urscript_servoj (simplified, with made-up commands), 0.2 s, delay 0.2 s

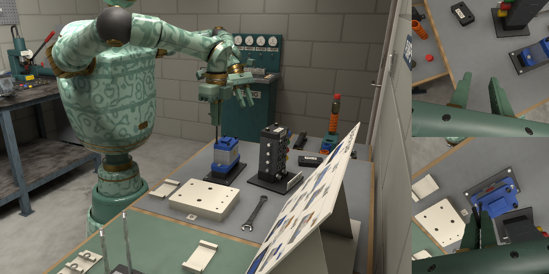R joints 119 21 -119 88 138 -86 99, 514 -109 189, 1 0 -100, 28 96 0, 5. L joints 106 55 -106 119 -127 59 24, 516 174 176, 48 -32 -82, -54 -84 0, 30. Torso joints 351. Base. Camera 908 -1000 506, -41 84 -35, 90 43 0
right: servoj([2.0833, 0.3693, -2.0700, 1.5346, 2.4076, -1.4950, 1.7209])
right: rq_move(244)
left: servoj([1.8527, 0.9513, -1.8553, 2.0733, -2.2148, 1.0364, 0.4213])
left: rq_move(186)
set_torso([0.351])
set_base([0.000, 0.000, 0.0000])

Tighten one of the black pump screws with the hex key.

right: servoj([2.0792, 0.3759, -2.0460, 1.5302, 2.4132, -1.5254, 1.6490])
right: rq_move(255)
left: servoj([1.8530, 0.9518, -1.8553, 2.0742, -2.2150, 1.0366, 0.4217])
set_base([0.000, 0.000, 0.0005])
